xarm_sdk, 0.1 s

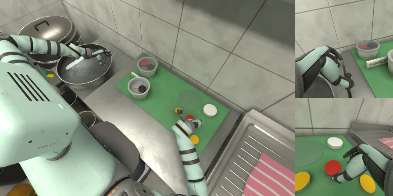R 484 -218 63, 39 33 -86, 64 -77 0, 39, tips 13 4 105, 13 74 105, 5 36 62. L 432 416 150, 21 -56 -80, -98 -17 -14, 29, tips 13 -11 91, 13 -68 92, 5 -37 63. Base. Camera 129 -221 803, 35 34 -87, 66 -75 -3
right.set_servo_cartesian([484.2, -217.9, 63.2, -179.7, -30.4, 39.7])
right.set_gripper_position(407)
right.move_thumb(12.6, 4.1, 104.6)
right.move_index(12.8, 74.2, 105.4)
right.move_middle(5.2, 36.4, 62.2)
left.set_servo_cartesian([432.1, 415.5, 150.5, -170.2, -35.8, -85.8])
left.set_gripper_position(307)
left.move_thumb(12.8, -10.7, 90.5)
left.move_index(12.9, -67.9, 91.6)
left.move_middle(5.1, -36.8, 62.7)
base.move(0.0, 0.0, 0.0)

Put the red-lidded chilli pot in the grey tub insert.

right.set_servo_cartesian([488.1, -215.3, 57.8, -180.1, -30.0, 40.0])
right.set_gripper_position(411)
right.move_thumb(12.6, 4.3, 104.6)
right.move_index(12.8, 74.4, 105.4)
right.move_middle(5.2, 36.5, 61.6)
left.set_servo_cartesian([432.2, 415.5, 150.6, -170.2, -35.8, -85.8])
left.move_thumb(12.9, -10.5, 90.5)
left.move_index(13.4, -68.3, 90.9)
left.move_middle(5.1, -36.9, 61.9)
base.move(0.1, 0.0, 0.0)
